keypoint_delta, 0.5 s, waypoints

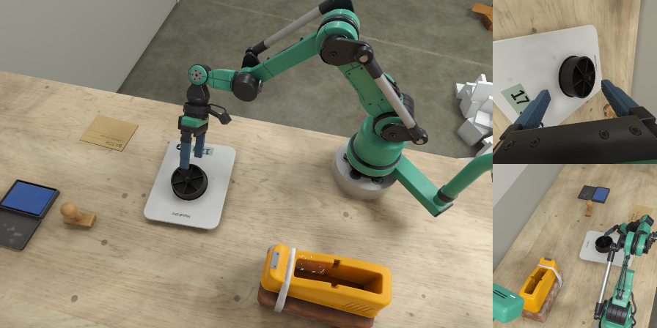R -127 587 398, -16 78 -61, -19 -63 -75, 76. Camera 661, -1 84 54, 100 1 0

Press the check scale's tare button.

R471458499514498547525582590
